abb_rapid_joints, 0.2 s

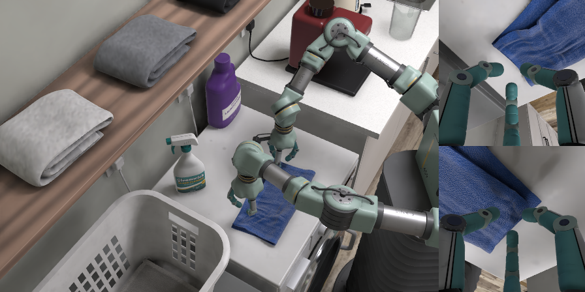R joints -61 141 35 104 -86 57 -38, 492 -275 904, 2 5 -100, -35 -94 -5, 34, tips 0 -27 147, 20 12 146, -21 13 147. L joints 95 -8 -98 38 -115 106 -118, 624 -45 973, 2 0 -100, -65 -76 -1, 26, tips 0 21 146, 18 -11 146, -18 -11 147. Torso joints 365. Camera 677 857 2325, 1 -65 -76, -100 2 -4
T_ROB_R: MoveAbsJ [-61.3,141.4,34.6,103.6,-86.1,56.6,-38.0], vmax, fine, tool0;
T_ROB_R: g_MoveTo 33.8;
T_ROB_R: Set_thumb [0.0,-26.7,146.6];
T_ROB_R: Set_index [20.3,12.4,146.5];
T_ROB_R: Set_middle [-20.6,12.8,146.8];
T_ROB_L: MoveAbsJ [94.9,-8.0,-97.8,38.1,-114.6,105.6,-117.9], vmax, fine, tool0;
T_ROB_L: g_MoveTo 26.3;
T_ROB_L: Set_thumb [0.0,21.2,146.4];
T_ROB_L: Set_index [18.3,-10.6,146.2];
T_ROB_L: Set_middle [-18.0,-11.0,147.0];
Set_torso [364.7];

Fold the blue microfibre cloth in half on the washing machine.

T_ROB_R: g_MoveTo 41.6;
T_ROB_R: Set_thumb [0.0,-28.7,146.5];
T_ROB_R: Set_index [24.5,14.6,146.2];
T_ROB_R: Set_middle [-24.7,14.9,146.6];
T_ROB_L: g_MoveTo 26.8;
T_ROB_L: Set_thumb [0.0,21.8,146.7];
T_ROB_L: Set_index [19.0,-11.3,147.0];
T_ROB_L: Set_middle [-17.9,-11.0,147.0];
